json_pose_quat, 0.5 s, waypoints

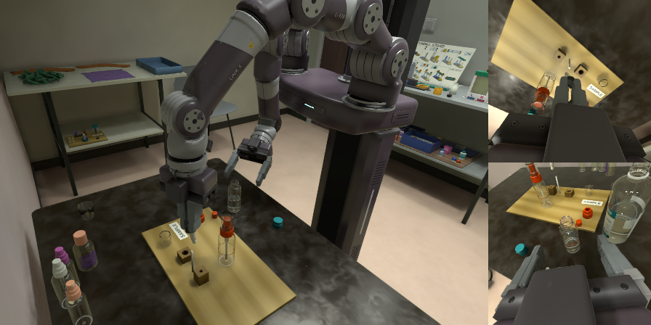R 344 60 81, 68 58 -44, 65 -76 0, 90. L 559 274 144, 0 0 -100, 63 -78 0, 9. Base. Camera 673 730 537, -39 -79 -48, -91 42 4
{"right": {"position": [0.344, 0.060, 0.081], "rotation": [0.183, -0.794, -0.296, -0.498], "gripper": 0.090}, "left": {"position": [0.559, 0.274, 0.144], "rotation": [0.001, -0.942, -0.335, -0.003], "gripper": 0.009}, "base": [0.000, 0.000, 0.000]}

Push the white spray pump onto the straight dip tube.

{"right": {"position": [0.344, 0.060, 0.082], "rotation": [0.182, -0.794, -0.297, -0.498]}, "left": {"position": [0.559, 0.259, 0.134], "rotation": [-0.031, -0.941, -0.335, -0.033], "gripper": 0.000}}
